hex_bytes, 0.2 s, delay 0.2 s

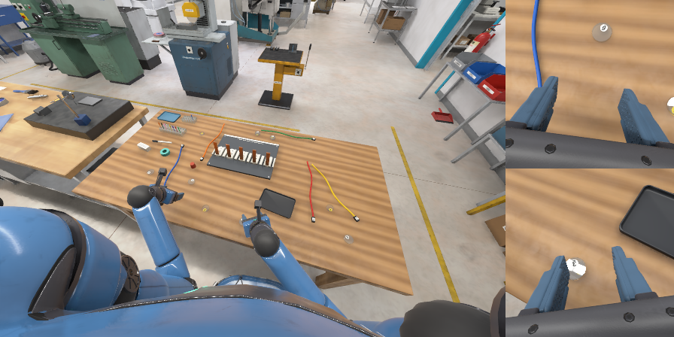R -6 679 283, -20 72 66, 96 0 29, 52. L -361 663 388, -3 83 56, 93 23 -29, 73. Base. Head 8 52. Camera 766, 0 78 62, 100 0 0

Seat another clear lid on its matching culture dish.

77CA3E7587007E58FF7138EF8339D57D58866A5675800800800800800
